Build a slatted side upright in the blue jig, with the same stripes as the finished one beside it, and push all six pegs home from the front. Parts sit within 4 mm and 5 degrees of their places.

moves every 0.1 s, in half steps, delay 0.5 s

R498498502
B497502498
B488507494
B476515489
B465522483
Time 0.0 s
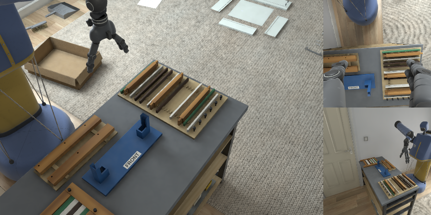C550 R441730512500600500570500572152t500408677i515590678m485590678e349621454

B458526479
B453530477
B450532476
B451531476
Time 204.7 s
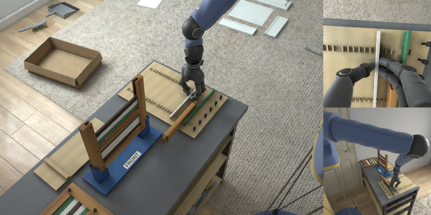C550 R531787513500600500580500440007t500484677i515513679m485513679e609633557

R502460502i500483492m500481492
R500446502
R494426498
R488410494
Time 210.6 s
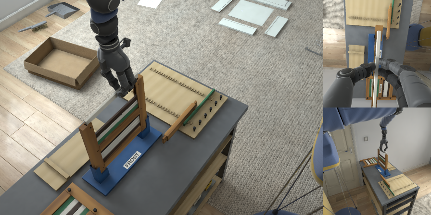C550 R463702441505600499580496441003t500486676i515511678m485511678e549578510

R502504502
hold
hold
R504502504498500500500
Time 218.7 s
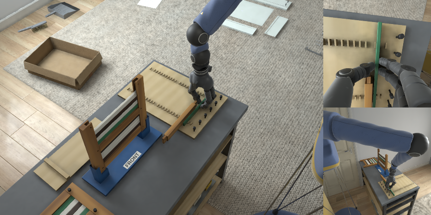C550 R542787500508599494580490441006t500484677i515513679m485513679e607632556

R500450500
R492430498
R486416491500500500500e452444488
R475406485502500502500e446438486
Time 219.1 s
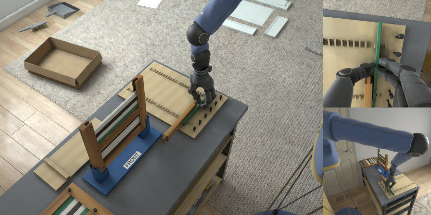C550 R542786500508599494580490441003t500486676i515512678m485511678e607631557

R469406483502500502500e439442480
R465406481e433442475
R465408481500500502500e429442471
R465406481502500502500e427442469
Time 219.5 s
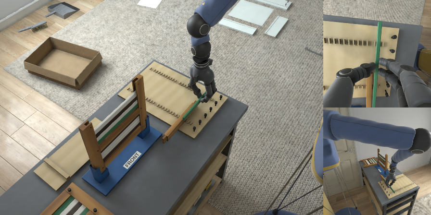C550 R541774499508600494580490441003t500486676i515512677m485511678e610624559

R467406481502500502500
R465406481502500502500e425438465
R465406481502500502500e421432461
R463406481502500502500e421434459
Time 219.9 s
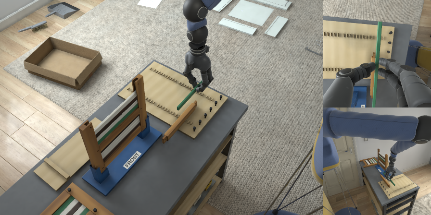C550 R534753495506600495580493441003t500486676i515512677m485511678e608612560

R465410481e420438455
R457412474502500502500e408440447
R451420468e398434436
R443432460500500502500e383416418
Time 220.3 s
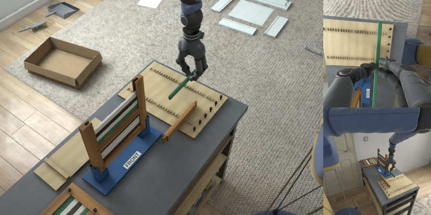C550 R526731491503600497580496441003t500486676i515512677m485511678e606600559

R434444452e375422407
R428458443502500502500
R424474439
R424488437
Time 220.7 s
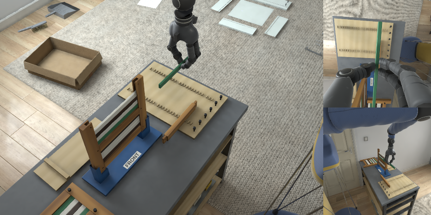C550 R517710485501600499580498441003t500486676i515512677m485511678e601587556

R424498435
R422502433e368496379
R422502433
R424500433
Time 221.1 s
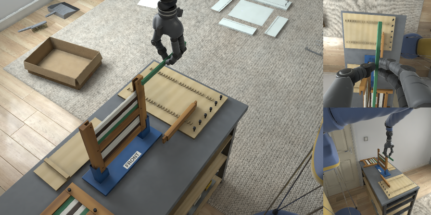C550 R502697474500600500580500440003t500486676i515512677m485511678e587574546

R426502435
R434506440
R446510448
R460512458e418510385
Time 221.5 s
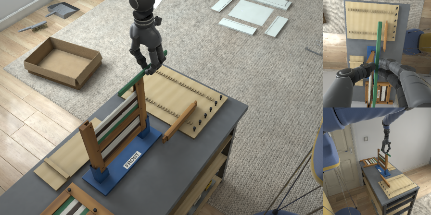C550 R484695459500600500580499440003t500486676i515512677m485511678e569574532

R477512473
R492506490
R500502500
hold
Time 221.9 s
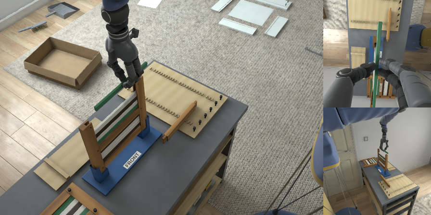C550 R467695444501600500580499440003t500486676i515512677m485511678e554576516

hold
hold
hold
R504502504
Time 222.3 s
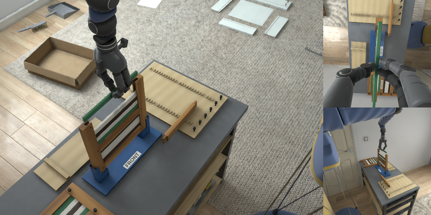C550 R461698437500600500580500440003t500486676i515512677m485511678e548577509

R504502506
hold
hold
hold
